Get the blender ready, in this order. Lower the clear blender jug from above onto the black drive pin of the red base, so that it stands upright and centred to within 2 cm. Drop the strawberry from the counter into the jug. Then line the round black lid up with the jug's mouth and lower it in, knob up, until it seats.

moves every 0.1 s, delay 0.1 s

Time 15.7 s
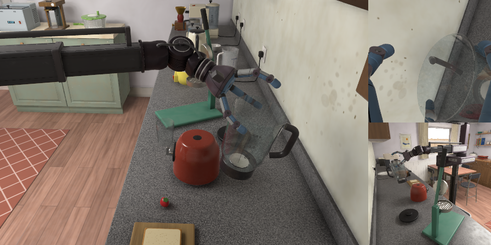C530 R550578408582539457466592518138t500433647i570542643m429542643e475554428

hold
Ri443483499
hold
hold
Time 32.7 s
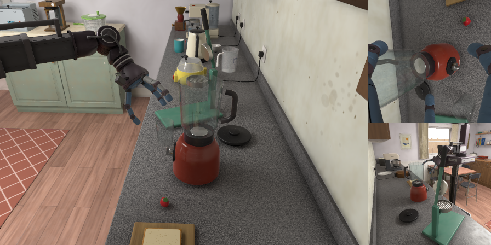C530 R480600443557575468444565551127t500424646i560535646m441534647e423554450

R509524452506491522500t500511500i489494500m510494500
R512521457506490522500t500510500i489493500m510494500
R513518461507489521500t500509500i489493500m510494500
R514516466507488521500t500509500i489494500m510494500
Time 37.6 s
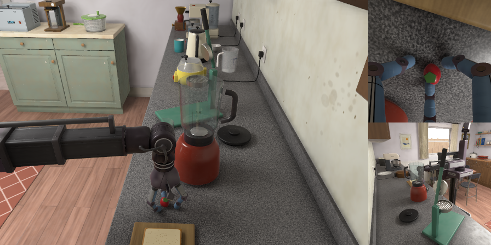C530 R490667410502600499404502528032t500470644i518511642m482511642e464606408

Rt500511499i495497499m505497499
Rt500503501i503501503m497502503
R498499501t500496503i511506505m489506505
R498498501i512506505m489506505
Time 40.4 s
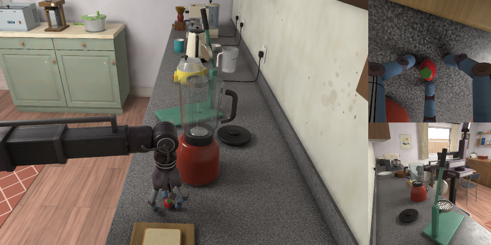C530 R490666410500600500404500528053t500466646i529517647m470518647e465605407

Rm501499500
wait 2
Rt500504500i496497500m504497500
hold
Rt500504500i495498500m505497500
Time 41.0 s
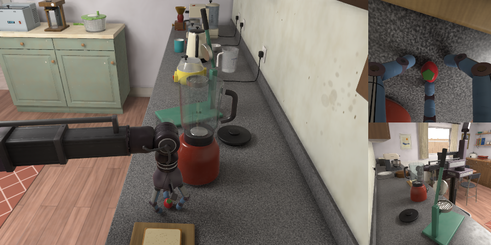C530 R491666410500600500404500528048t500468646i528516647m472516647e466605407

Rt500504500i495498500m505498500
Rt500504500i495498500m505498500
Rt500504500i496497500m505498500
Rt500504501i496497500m504497500
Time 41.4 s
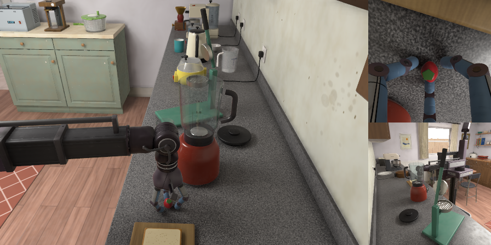C530 R491666410500600500404500528038t500472646i523514647m477514647e466605407

Rt500504501i496497500m504497500
Rt500504500i495498500m505497500
Rt500506500i495498500m505497500
Rt500506500i499500500m501500500
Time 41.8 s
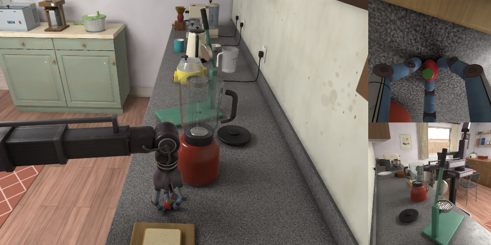C530 R491666410500600500404500528028t500477647i519511647m481511647e466605407

Rt500502499i497499499m503499499
Rt500504497i493496496m507496496
hold
Rm507496497
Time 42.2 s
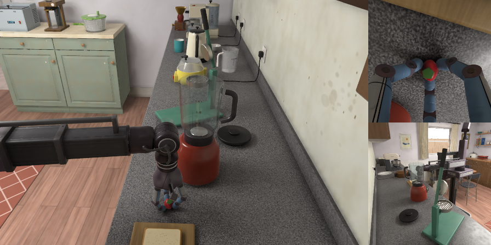C530 R491666410500600500404500528025t500479646i518510646m482510647e466605407

R500500500i494497498m506497498
hold
hold
R500499500
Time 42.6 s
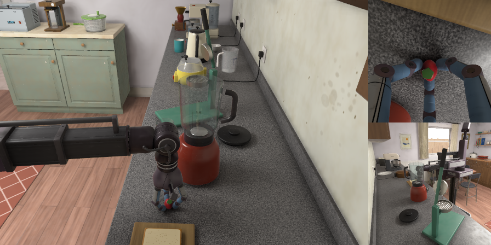C530 R491666410500600500404500528025t500479646i517510646m482510647e466605407

R500496500
R500491500e500491500
R500485500e500485500
R500479500e500479500
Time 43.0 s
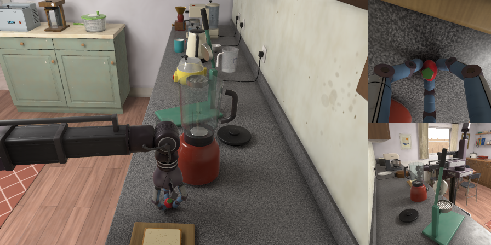C530 R491665410500600500404500528025t500479646i517510646m482510647e466604407

R500473500e500475500
R500467500e500471500
R500463500e500469500
R500462500e500469500
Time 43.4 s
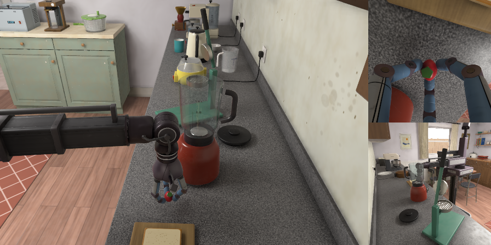C530 R491657410500600500404500528024t500479646i517510646m483510646e466597407

R500462500e500469500
R500462500e500469500
R500463500e500469500
R500461500e500469500
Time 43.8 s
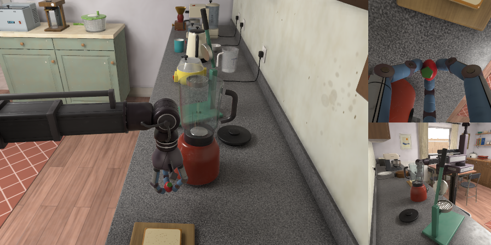C530 R491647410500600500404500528024t500479646i517510646m483510646e466587407

R500461500e500469500
R500461500e500469500
R500462500e500469500
R500462500e500469500
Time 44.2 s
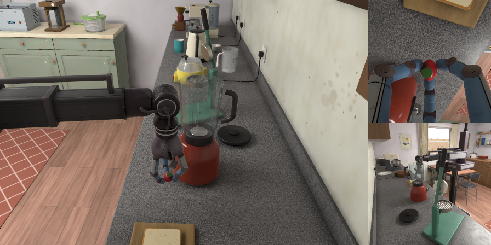C530 R491637410500600500404500528024t500479646i517510646m483510646e466577407

R500462500e500469500
R500463500e500469500
R500462500e500469500
R500462500e500469500
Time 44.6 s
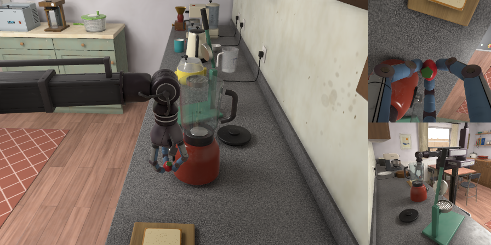C530 R491627410500600500404500528024t500479646i517510646m483510646e466567407

R500462500e500469500
R500462500e500469500
R500462500e500469500
R500462500e500469500
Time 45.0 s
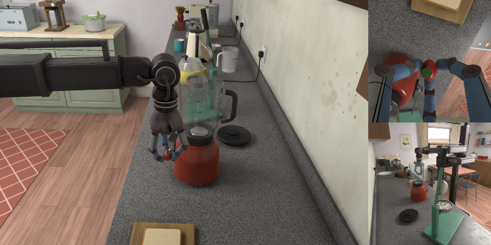C530 R491616410500600500404500528024t500479646i517510646m483510646e466554407

R500463500e499469500
R499467500e499469500
R499472500e499472500
R500479501e500479500
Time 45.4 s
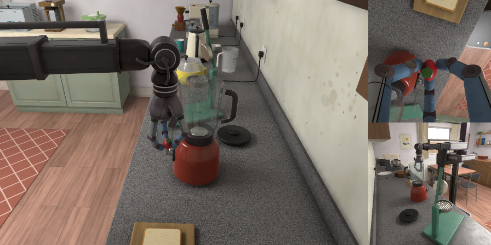C530 R491607410500600500404500528024t500479646i517510646m483510646e466547407

R500488501
hold
hold
hold
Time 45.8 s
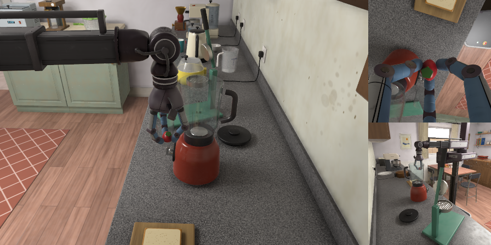C530 R491603410500600500404500528024t500479646i517510646m483510646e466541407

R501500500499500497500
R502499500497500493500
R503498500495500488500
R505496501493500483500
R506493504493500480500i495496498m506498498
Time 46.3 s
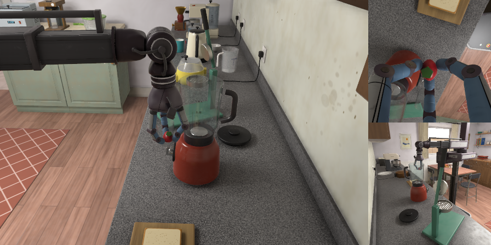C530 R492603410506600498404506528024t500479646i517510646m483510646e463541408

R508489507493500477500
R509486508494500476500
R511482509495499475500
R512479510495499475500
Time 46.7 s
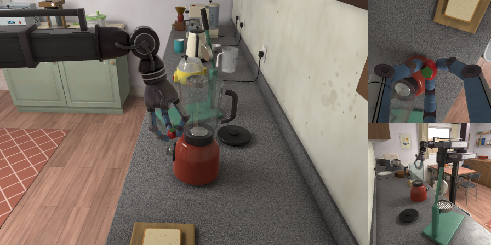C530 R495600411528596490408529527024t500479646i518509647m483510647e453541413

R512476511495498475500
R513473512495498475500
R512470512495498475500
R512467512495498475500
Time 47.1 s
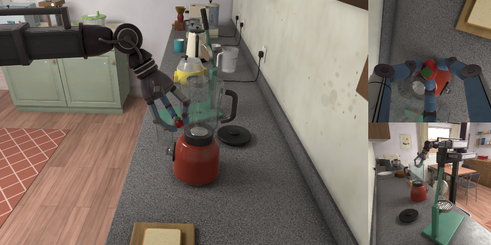C530 R499593414552584486419554523024t500479646i518509647m483510647e443541417

R511464513495497475500
R511462517495496475500
R512461524495496476500
R515464537495495479500t500503499i493497497m505496498
